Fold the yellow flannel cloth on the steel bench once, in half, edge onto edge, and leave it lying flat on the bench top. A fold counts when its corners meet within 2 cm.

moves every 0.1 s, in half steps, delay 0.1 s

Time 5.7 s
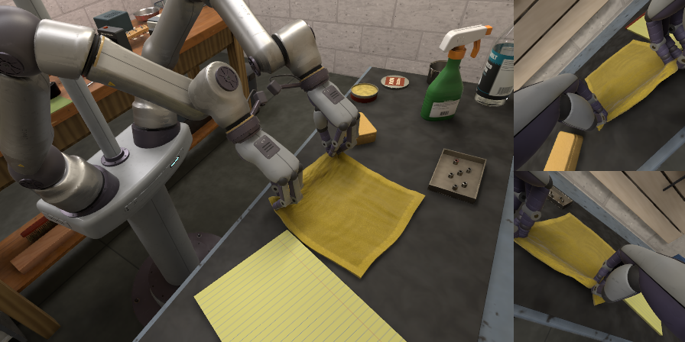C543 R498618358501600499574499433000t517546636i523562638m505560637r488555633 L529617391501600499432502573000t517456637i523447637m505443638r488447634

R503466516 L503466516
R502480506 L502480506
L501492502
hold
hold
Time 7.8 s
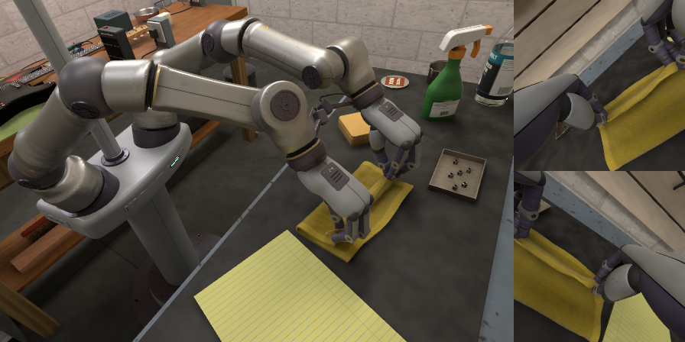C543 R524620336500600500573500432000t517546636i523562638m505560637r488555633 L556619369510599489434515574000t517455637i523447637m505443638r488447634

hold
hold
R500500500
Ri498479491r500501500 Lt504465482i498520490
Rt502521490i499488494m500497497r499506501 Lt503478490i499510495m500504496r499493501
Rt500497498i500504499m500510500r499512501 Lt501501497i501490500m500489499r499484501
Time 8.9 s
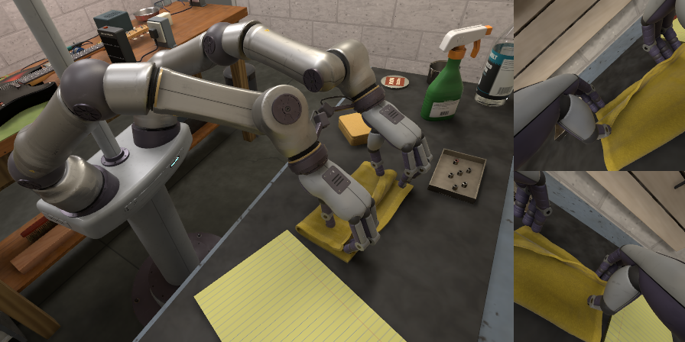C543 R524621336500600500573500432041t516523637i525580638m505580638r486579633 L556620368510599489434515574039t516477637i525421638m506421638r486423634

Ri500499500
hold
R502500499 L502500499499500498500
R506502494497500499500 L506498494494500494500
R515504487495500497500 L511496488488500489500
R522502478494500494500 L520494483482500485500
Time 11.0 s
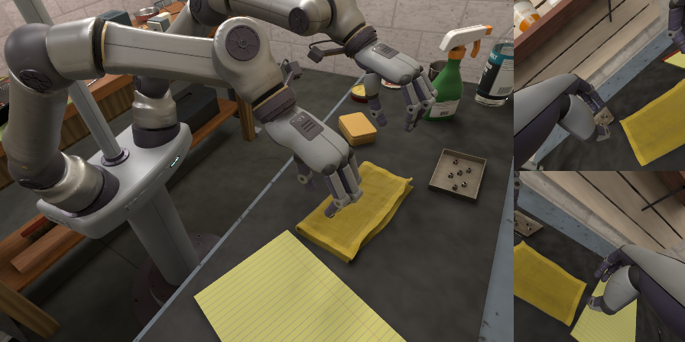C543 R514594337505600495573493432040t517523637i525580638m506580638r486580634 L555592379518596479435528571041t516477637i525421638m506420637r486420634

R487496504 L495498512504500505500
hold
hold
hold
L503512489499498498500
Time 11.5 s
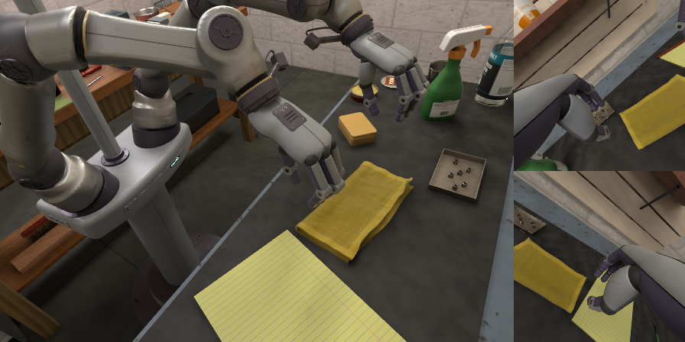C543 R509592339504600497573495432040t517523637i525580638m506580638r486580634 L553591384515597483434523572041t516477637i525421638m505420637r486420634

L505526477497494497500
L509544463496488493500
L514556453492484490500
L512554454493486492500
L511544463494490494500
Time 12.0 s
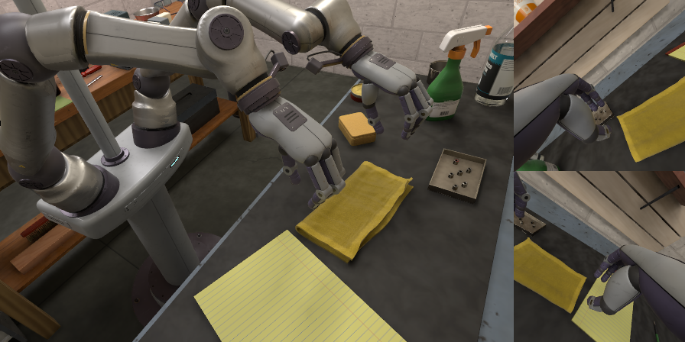C543 R509593339504600497573495432040t517523637i525580638m506580638r486580634 L556599376521596481430528565041t516477637i525421638m505420637r486420634

L513536468494492494500
L515538470494492494500
L522542470494490494500
L530550469491486492500
L530544476491488492500
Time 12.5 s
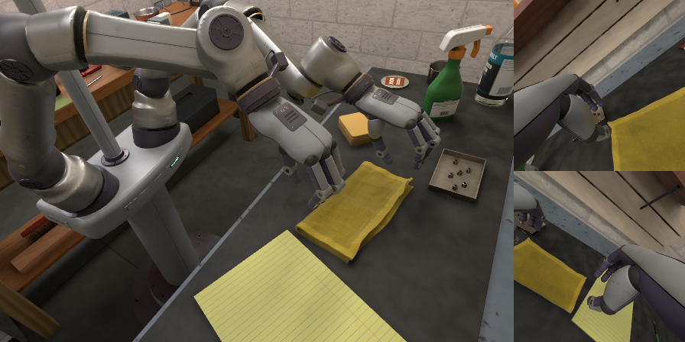C543 R509592339504600497573495432040t517523637i525580638m505580638r486580634 L560611367529593479426536557041t516477637i525421638m506420637r486420634

L525526488494492496500
L526512496497496497500
L527512500
L525510500
L518508498
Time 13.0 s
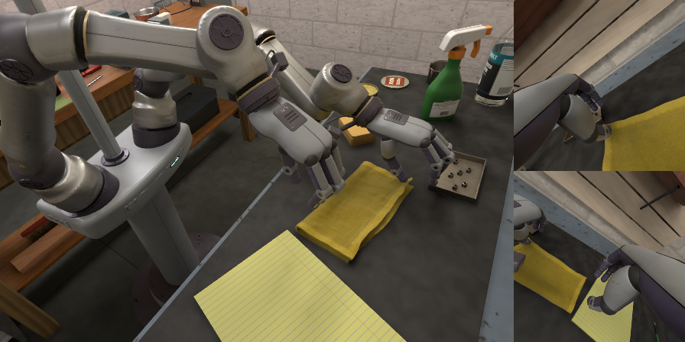C543 R509592339504600496573495432040t517523637i525580638m505580638r486580634 L568619364534591477424541550041t516477637i525421638m505420637r486420634

L514506498
L510504499
L506502498
Lt500499500
hold
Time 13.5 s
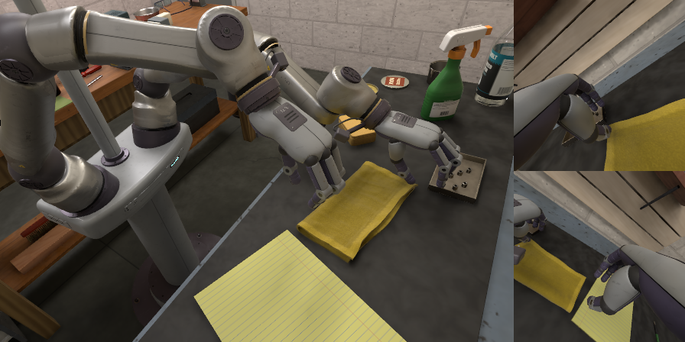C543 R509592339504600497573495432040t517523637i525580638m506580638r486580634 L571620364534591477424541550040t516477637i525421638m505420637r486420634

L500500500
hold
L501490502
L501478502501502502500t501500500
L498462507503504503500
L496452514505504503500
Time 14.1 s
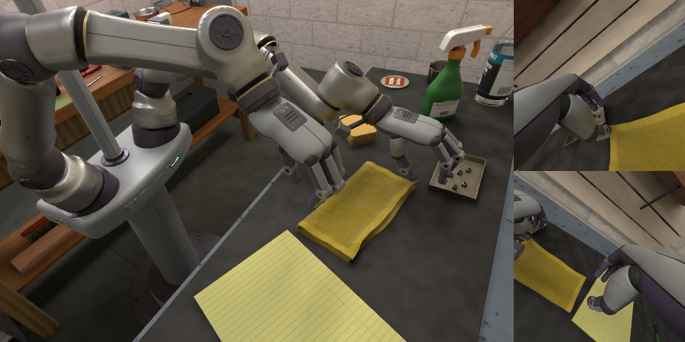C543 R509593339504600497573495432040t517523637i525580638m506580638r486580634 L571617364533592477424540551040t517477637i525421638m506420637r486420634

L493446517504504505500t499500500
L487444523504506507500t499500500
L481444531506508506500
L479444540506508506500
L478450543506506506500
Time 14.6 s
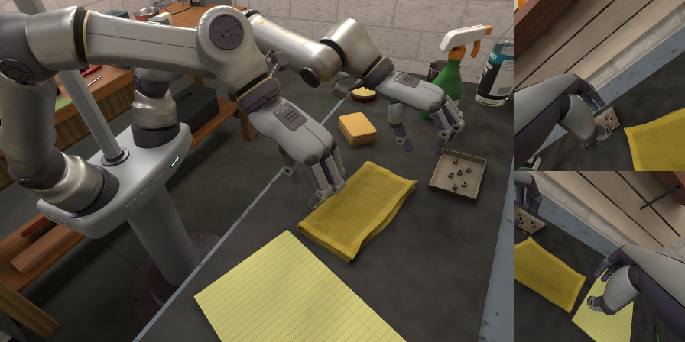C543 R509593339504600497573495432040t517523637i525580638m506580638r486580634 L568602371527594479425534557040t516477637i525421638m505420637r486420634

L483464537504504505500
L489482525503502503500
L495494512503502503500
hold
L500500500
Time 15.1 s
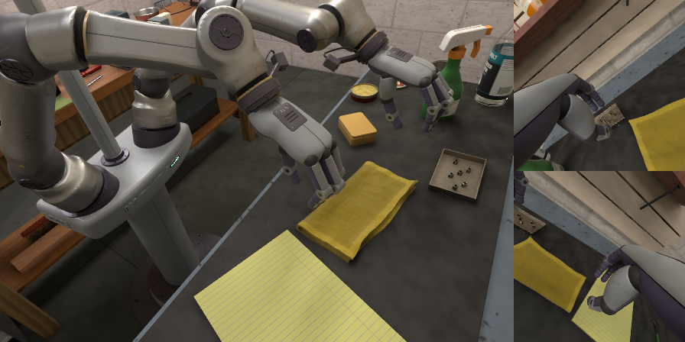C543 R509593339504600497573495432040t517523637i525580638m506580638r486580634 L564595378523595481426530561040t516477637i525421638m506420637r486420634

hold
L501502497
L504512486499498498500
L508524472496496495500
L512540460496492493500
L517554450494490494500
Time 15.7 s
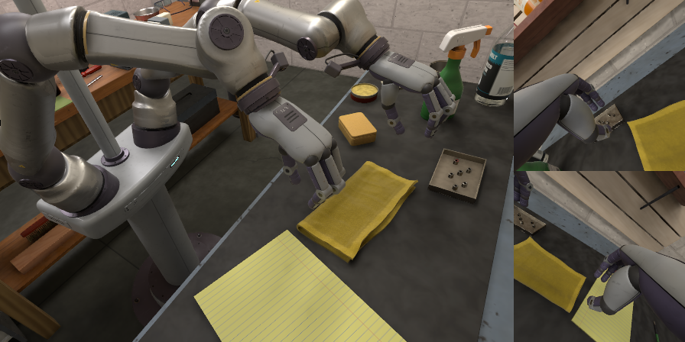C543 R509592339504600497573495432040t517523637i525580638m506580638r486580634 L566599374525595480426532558040t516477637i525421638m505420637r486420634

L521564447493492492500
L522564457493492492500
L518554471494494494500
L514536485496496495500
L513530496
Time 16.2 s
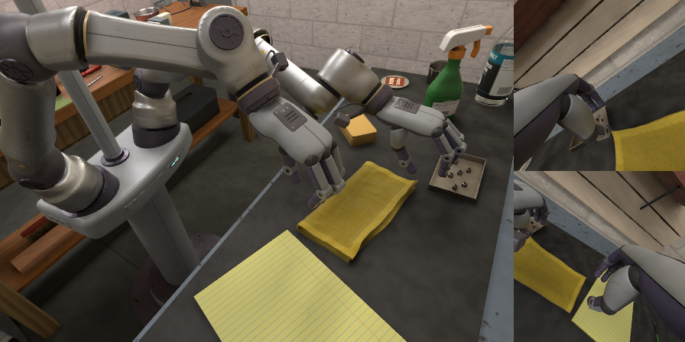C543 R509593339504600496573495432040t517523637i525580638m506580638r486580634 L570613363532592478424539552040t516477637i525421638m505420637r486420634

L510528497
L511520501
L511516501
L506510500
L504506499
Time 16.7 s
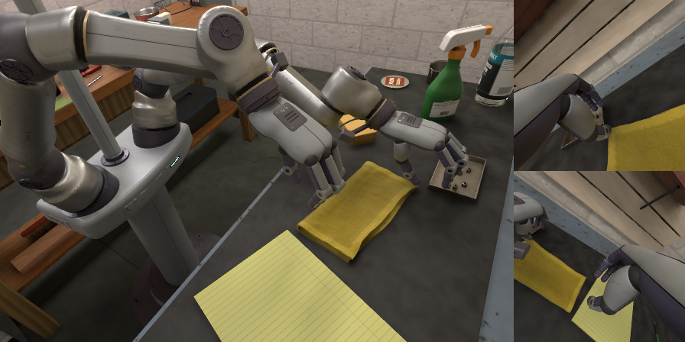C543 R509592339504600497573495432040t517523637i525580638m505580638r486580634 L573620363534592478424540551040t516477637i525421638m506420637r486420634

L502504499
hold
hold
hold
L501486502
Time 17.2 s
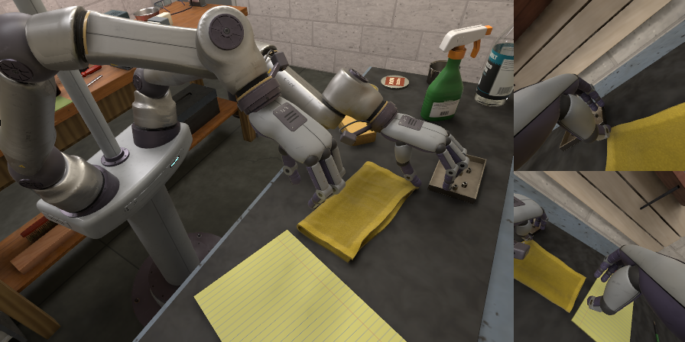C543 R509592339504600497573495432040t517523637i525580638m506580638r486580634 L574621363534591478424540551040t516476637i525421638m505420637r486420634

L501470504501502502500t500501500
L497452511503504503500
L491442518506506504500
L483436525506508506500
L478438535504508507500
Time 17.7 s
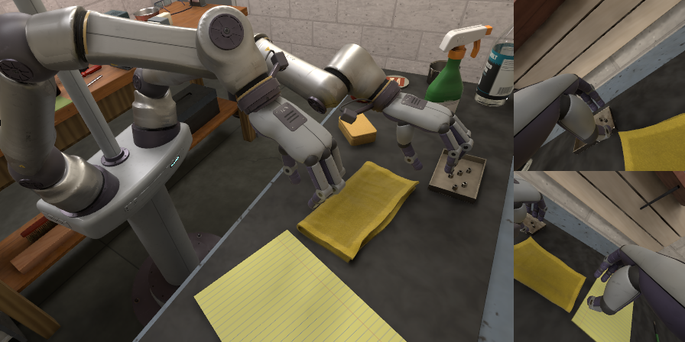C543 R509593339504600497573495432040t517523637i525580638m505580638r486580634 L573610366530593479425537554040t516477637i525421638m506420637r486420634

L474444544504506507500
L472450551507506508500
L476462543506506506500
L483476531503504503500
L492492515
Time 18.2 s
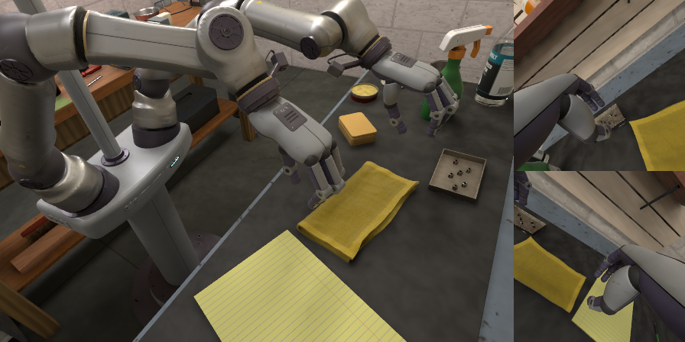C543 R509592339504600497573495432040t517523637i525580638m506580638r486580634 L566597377524595481426531560040t516477637i525421638m505420637r486420634

L498496507501500502500
hold
hold
hold
hold
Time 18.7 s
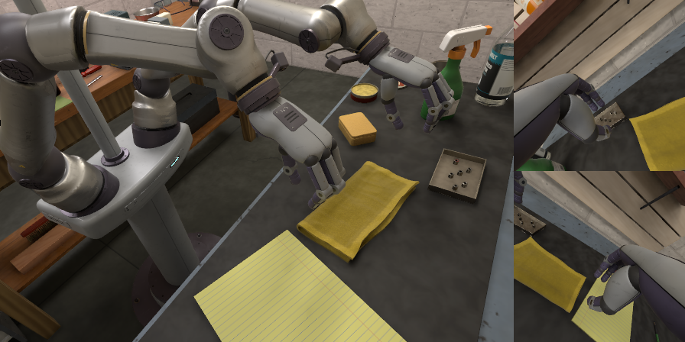C543 R509592339504600497573495432040t517523637i525580638m506580638r486580634 L565596379523596481426530560040t516477637i525421638m506420637r486420634

hold
hold
hold
hold
hold
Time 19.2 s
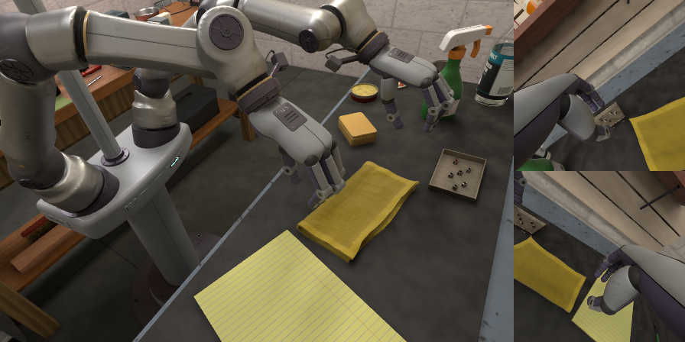C543 R509593339504600497573495432040t517523637i525580638m505580638r486580634 L565596379523596481426530560040t516477637i525421638m506420637r486420634

done
